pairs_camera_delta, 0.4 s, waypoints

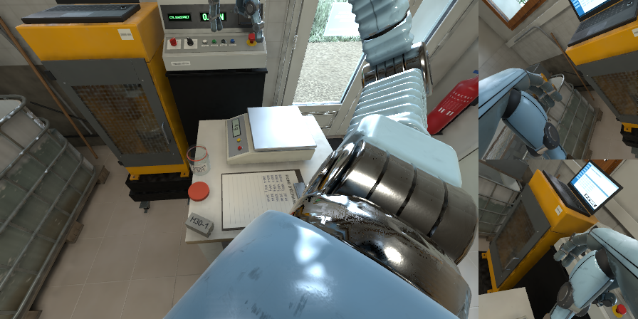R -7 -306 420, 0 65 76, -76 -50 42, 108, tips 16 23 126, 26 155 127, 7 155 127, -9 63 74, -21 61 64. L -405 -231 239, 0 65 76, 76 50 -42, 108, tips 16 -23 126, 25 -155 127, 6 -155 127, -11 -156 122, -28 -156 103. Camera 582, 0 -65 -76

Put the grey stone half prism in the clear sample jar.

R: position x=-12 y=+31 z=+6 rotation rx=+2.3 ry=-5.0 rz=-5.0 grip=-19 thumb thumb_x=+0 thumb_y=+12 thumb_z=+1 index index_x=+0 index_y=-16 index_z=+0 middle middle_x=+0 middle_y=-16 middle_z=+0 ring ring_x=+0 ring_y=+0 ring_z=-2 little little_x=+1 little_y=+0 little_z=-1 | L: position x=+9 y=+7 z=+29 rotation rx=+3.3 ry=+4.4 rz=-1.3 thumb thumb_x=+0 thumb_y=-3 thumb_z=+0 index index_x=+0 index_y=+3 index_z=+0 middle middle_x=+0 middle_y=+3 middle_z=+0 ring ring_x=+0 ring_y=+6 ring_z=+0 little little_x=+0 little_y=+3 little_z=+2
